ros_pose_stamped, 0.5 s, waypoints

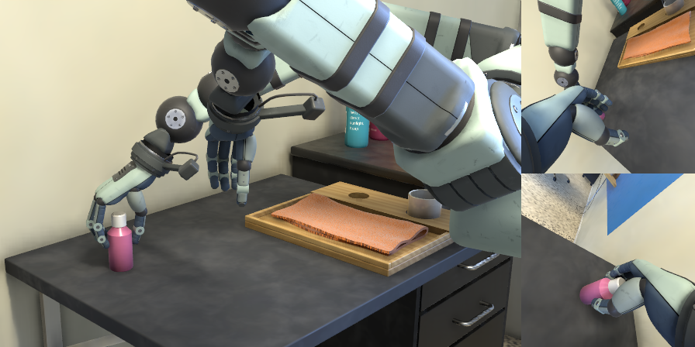R 621 109 47, 1 0 -100, 67 74 1, 29, tips 12 18 104, 18 60 105, 3 59 105, -11 55 102. L 396 131 171, 1 0 -100, -70 71 0, 51, tips 13 -8 105, 18 -71 105, 3 -71 105, -10 -71 102. Base. Camera -106 898 467, 50 -82 -29, -85 -52 0
right_pose: {position: {x: 0.6212, y: 0.1092, z: 0.0473}, orientation: {x: 0.360, y: 0.933, z: 0.001, w: 0.005}}
right_gripper: {position: 0.0292}
right_thumb: {thumb_x: 0.0122, thumb_y: 0.0177, thumb_z: 0.1043}
right_index: {index_x: 0.0178, index_y: 0.0602, index_z: 0.1054}
right_middle: {middle_x: 0.0030, middle_y: 0.0586, middle_z: 0.1052}
right_ring: {ring_x: -0.0106, ring_y: 0.0545, ring_z: 0.1025}
left_pose: {position: {x: 0.3959, y: 0.1310, z: 0.1706}, orientation: {x: -0.380, y: 0.925, z: 0.000, w: 0.003}}
left_gripper: {position: 0.0507}
left_thumb: {thumb_x: 0.0126, thumb_y: -0.0076, thumb_z: 0.1047}
left_index: {index_x: 0.0176, index_y: -0.0711, index_z: 0.1054}
left_middle: {middle_x: 0.0034, middle_y: -0.0708, middle_z: 0.1053}
left_ring: {ring_x: -0.0103, ring_y: -0.0710, ring_z: 0.1020}
base: {forward: 0.0000, left: 0.0000, turn_left: 0.000}

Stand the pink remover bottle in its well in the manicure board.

right_pose: {position: {x: 0.6205, y: 0.1077, z: 0.0603}, orientation: {x: 0.360, y: 0.933, z: 0.001, w: 0.005}}
right_gripper: {position: 0.0144}
right_thumb: {thumb_x: 0.0136, thumb_y: 0.0296, thumb_z: 0.1023}
right_index: {index_x: 0.0176, index_y: 0.0504, index_z: 0.1035}
right_middle: {middle_x: 0.0040, middle_y: 0.0556, middle_z: 0.1042}
right_ring: {ring_x: -0.0107, ring_y: 0.0547, ring_z: 0.1025}
left_pose: {position: {x: 0.3959, y: 0.1308, z: 0.1707}, orientation: {x: -0.380, y: 0.925, z: 0.000, w: 0.003}}
left_gripper: {position: 0.0509}
left_thumb: {thumb_x: 0.0126, thumb_y: -0.0077, thumb_z: 0.1047}
left_index: {index_x: 0.0177, index_y: -0.0714, index_z: 0.1053}
left_middle: {middle_x: 0.0033, middle_y: -0.0708, middle_z: 0.1058}
left_ring: {ring_x: -0.0102, ring_y: -0.0707, ring_z: 0.1019}
